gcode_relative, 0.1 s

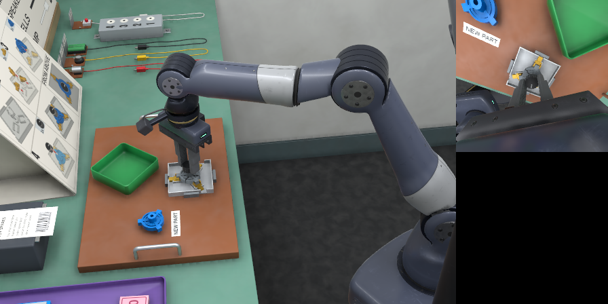R 478 347 67, 0 0 -100, 99 15 0, 26. Base. Camera -373 848 934, 62 -44 -65, -61 -79 -5

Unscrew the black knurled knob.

G91 G1 X-0.8 Y-0.2 Z0.0 A0.0 B0.1 C12.8 S15.6
